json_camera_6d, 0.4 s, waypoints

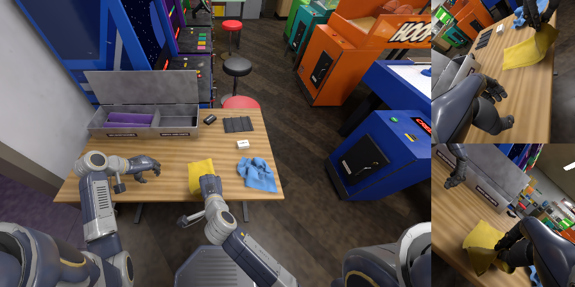R -41 172 662, -8 27 96, -20 -95 25, 0, tips 11 39 125, 23 48 125, 4 53 127, -13 47 122, -28 49 110. L -270 139 686, 0 61 79, -76 52 -40, 37, tips 15 -21 124, 21 -73 126, 4 -73 125, -13 -73 121, -28 -75 109. Base. Head 0 52. Camera 709, 0 -61 -79
{"right": {"position": [-0.041, 0.172, 0.662], "rotation": [-0.977, 0.168, -0.132, -0.198, -0.947, 0.254], "gripper": 0.000, "thumb": [0.011, 0.039, 0.125], "index": [0.023, 0.048, 0.125], "middle": [0.004, 0.053, 0.127], "ring": [-0.013, 0.047, 0.122], "little": [-0.028, 0.049, 0.110]}, "left": {"position": [-0.270, 0.139, 0.686], "rotation": [0.654, 0.598, -0.463, -0.757, 0.516, -0.401], "gripper": 0.037, "thumb": [0.015, -0.021, 0.124], "index": [0.021, -0.073, 0.126], "middle": [0.004, -0.073, 0.125], "ring": [-0.013, -0.073, 0.121], "little": [-0.028, -0.075, 0.109]}, "base": [0.000, 0.000, 0.000], "head": [0.001, 0.908]}

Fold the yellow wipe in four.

{"right": {"position": [-0.046, 0.150, 0.666], "rotation": [-0.977, 0.169, -0.133, -0.209, -0.891, 0.404], "gripper": 0.000, "thumb": [0.018, 0.066, 0.114], "index": [0.020, 0.036, 0.120], "middle": [0.005, 0.042, 0.122], "ring": [-0.013, 0.047, 0.122], "little": [-0.028, 0.050, 0.110]}, "left": {"position": [-0.270, 0.140, 0.686], "rotation": [0.661, 0.594, -0.458, -0.750, 0.515, -0.415], "gripper": 0.037, "thumb": [0.015, -0.021, 0.124], "index": [0.021, -0.073, 0.126], "middle": [0.004, -0.073, 0.126], "ring": [-0.013, -0.073, 0.121], "little": [-0.028, -0.075, 0.109]}, "base": [0.000, 0.000, 0.000], "head": [0.002, 0.908]}
